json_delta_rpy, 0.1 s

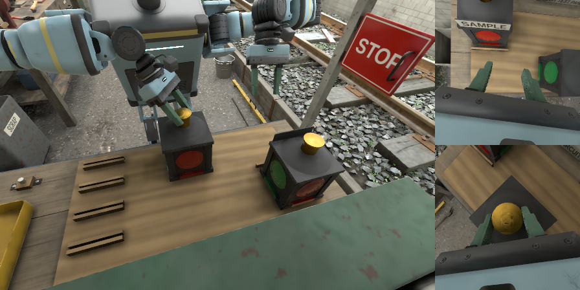R 436 12 221, 32 44 -84, 81 -58 0, 51. L 448 265 261, 49 -11 -87, -22 -98 0, 55. Base. Camera 883 -55 578, -63 25 -73, 34 94 3

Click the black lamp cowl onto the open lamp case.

{"right": {"position": {"x": 0.0, "y": 0.0, "z": -3.1}, "grip": 0.37}}
